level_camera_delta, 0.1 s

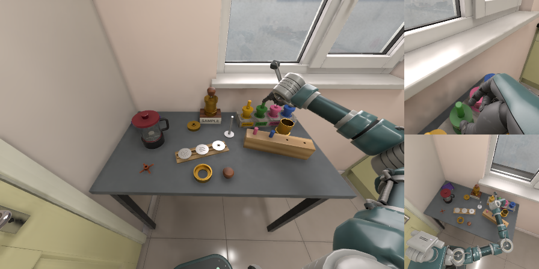R 326 342 596, -25 77 58, 91 -2 42, 16, tips 15 25 125, 15 68 125, 6 44 74, -9 40 66, -21 39 59. Base. Head -13 44. Camera 518, 0 70 72, 100 0 0

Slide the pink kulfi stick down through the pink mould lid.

R484498450499503501500t500500500i500500500m500500500r500500500l499500500 B500500500
